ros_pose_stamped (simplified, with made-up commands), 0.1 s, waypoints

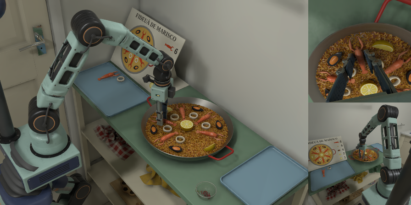R 488 -93 822, 1 0 -100, 86 50 1, 33. Base. Camera -302 -1101 1898, 47 63 -61, 80 -59 0
pose: {position: {x: 0.4878, y: -0.0928, z: 0.8215}, orientation: {x: 0.498, y: 0.867, z: 0.002, w: 0.005}}
gripper: {position: 0.0330}
base: {forward: 0.0000, left: 0.0000, turn_left: 0.000}

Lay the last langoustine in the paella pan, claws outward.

pose: {position: {x: 0.4871, y: -0.0928, z: 0.8210}, orientation: {x: 0.499, y: 0.867, z: 0.000, w: 0.005}}
gripper: {position: 0.0337}
base: {forward: 0.0000, left: 0.0003, turn_left: 0.000}
